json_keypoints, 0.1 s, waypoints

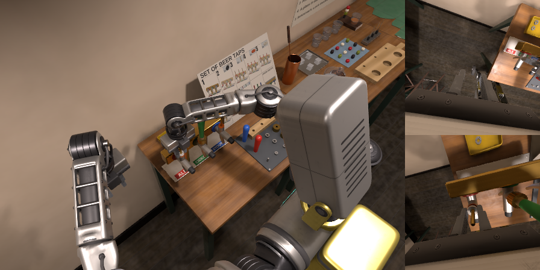R 503 59 192, 0 0 -100, -6 -100 0, 22. L 460 315 353, 0 0 -100, 0 -100 0, 34. Base. Camera 60 348 1052, 42 -38 -82, -70 -72 -3
{"right": {"points": [502.7, 59.1, 312.1, 504.6, 79.9, 192.1, 501.9, 38.2, 192.1]}, "left": {"points": [460.7, 314.6, 472.7, 460.5, 287.8, 352.7, 460.4, 341.4, 352.7]}, "base": [0.0, 0.0, 0.000]}

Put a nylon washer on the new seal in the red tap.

{"right": {"points": [502.8, 58.6, 302.8, 503.9, 68.9, 182.9, 502.7, 48.9, 182.8]}, "left": {"points": [460.5, 314.9, 472.8, 460.6, 287.7, 352.8, 460.1, 341.4, 352.7]}}
